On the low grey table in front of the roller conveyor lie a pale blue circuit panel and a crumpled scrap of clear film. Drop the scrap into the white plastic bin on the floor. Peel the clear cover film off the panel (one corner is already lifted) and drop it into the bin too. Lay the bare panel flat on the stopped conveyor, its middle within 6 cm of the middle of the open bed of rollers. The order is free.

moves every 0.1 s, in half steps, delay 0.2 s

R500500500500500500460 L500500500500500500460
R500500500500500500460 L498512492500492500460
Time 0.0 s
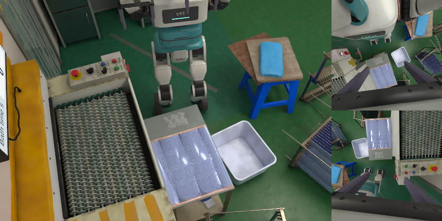C555 R456756558500600500401501489128e421724615 L532762588500600500599500511128e587724631

R500500500500500500460 L492532479499478502460
L486556461498464503500e508512475
R500500500500500500460 L481576449497452505462e509516466
R501500498500500500460 L478586443499446506500e507518460
R500500500500500500460 L477590445497444505500e500516461
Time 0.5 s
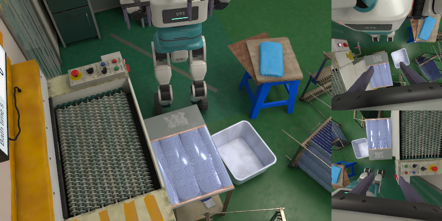C555 R456756558501600500401501489088e422724615 L530770582498600499595502531085e587725628

R500500500500500500470 L475590448497442505500e499518458
L474590450497442505500
L471590451497444505500
L472592453497444505500
L470592457496442507500e463504476
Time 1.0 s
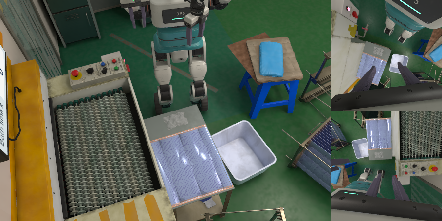C555 R456755558500600500401500489039e422724615 L523795568496600496565506575079e586729617

L470592457496442507500e456502476
L468592460498444508500e452508472
L467594462499446509500e452514467
L467594465501446510500e449518465
L466594466501446510500e450524463
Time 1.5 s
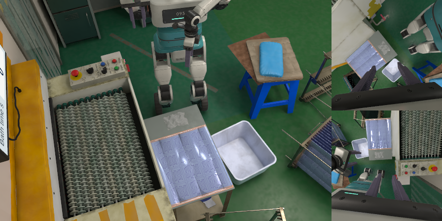C555 R456756558500600500401500489039e422724615 L514821556494599491517510598079e575731609

L464594467498446511500e456536456
L462594471498446511500e459540455
L462596473500446512500e460548453
L461596475501444510500e467558450
L460596477501444510500e468566451
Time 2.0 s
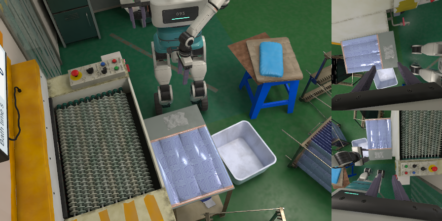C555 R456755558500600500401500489039e422724615 L505847548490599489466507594079e562740597

L460596477500446512500e468568456
L464586481498452511500e470564464
L470568485499460509500e477556472
L480542491500474504500e485540482
L493518496
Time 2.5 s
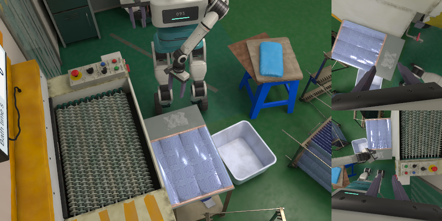C555 R456756558500600500401500489039e422724615 L495872542488598485426501567079e553757585

L498502499
hold
hold
R498504499 L500502500
R500512500e500512500 L500512500e502512501
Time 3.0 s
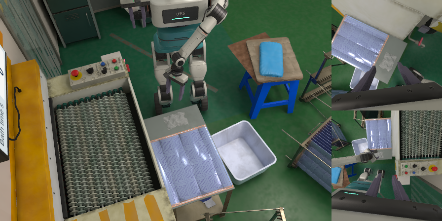C555 R456755558500600500401500489039e422724615 L493876541488598484421500561079e551763583

R500524500e503524499 L500524500e502524501
R500534500e503536499 L500534500e502534501
R500542500e498542499 L501542498e500540500
R500552500e493544500 L500552500e498548499
R500550500e495542501 L500550500e499546497
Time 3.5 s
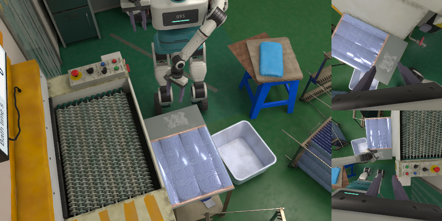C555 R456762558500600500401500489039e421729615 L493882541488598484421500561079e551767583

R500542500e499540502 L500544500e500542500
R500540500e500540500 L500540500e500540500
R500542500e500540500 L500540500e500540500
R500540500e501540498 L500538500e500538500
R500538500e501540498 L500538500e500538500
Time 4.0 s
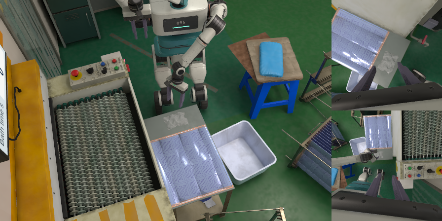C555 R456775558500600500401500489039e420740615 L493895541488598484421500561079e551780582

R500540500e500540500 L500540500e500540500
R500538500e503540499 L500540500e500540500
R500540500e500542500 L500542500e500540500
R500542500e500542500 L500540500e500540500
R500542500e500542500 L500542500e500542500
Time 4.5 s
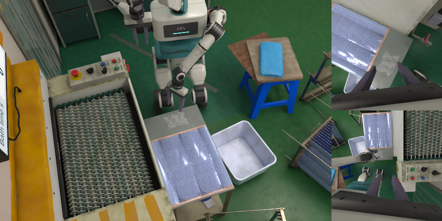C555 R456785558501600500401501489039e420751615 L493906541488598484421500561079e551791582

R500540500e503542499 L500540500e502540501
R500540500e503542499 L500540500e502542501
R500540500e501542498 L500540500e502542501
R500536500e504540498 L500536500e502538501
R500526500e508536498 L500526500e503530502
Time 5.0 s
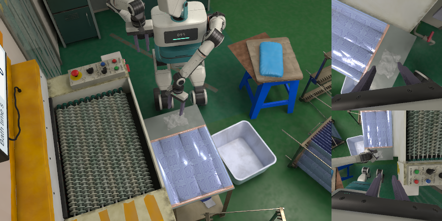C555 R456797558500600500401500489039e421763615 L493918541488598484421500561079e551802582

R500514500e505520499 L500512500
hold
hold
hold
hold
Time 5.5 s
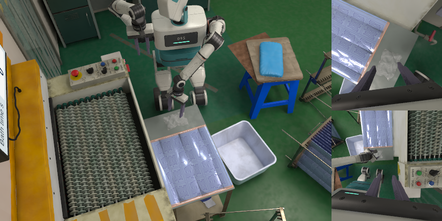C555 R456802558500600500401500489039e422770614 L493922541488598484421500561079e551808583

hold
L500524500e501520491
L500548500e504542481
L500570500e510562476
L500578500e512576475
L500570500e511570481
